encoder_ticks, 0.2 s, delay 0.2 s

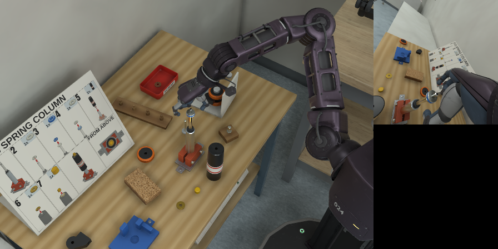R joints 43 134 -47 117 113 -45 12, 296 -475 248, 0 0 -100, 96 -28 0, 40, tips 13 3 97, 12 75 98, 5 36 62, -8 33 55, -18 33 50. Torso joints 541. Base. Camera 752 194 1283, -33 -50 -80, -83 55 0
2543,3577,1513,3375,3332,1536,2180,40,13,3,97,12,75,98,5,36,62,-8,33,55,-18,33,50,541,0,0,2048

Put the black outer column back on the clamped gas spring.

2593,3583,1581,3386,3374,1442,2156,40,13,3,97,13,75,98,5,36,62,-8,33,55,-18,33,50,541,0,0,2048
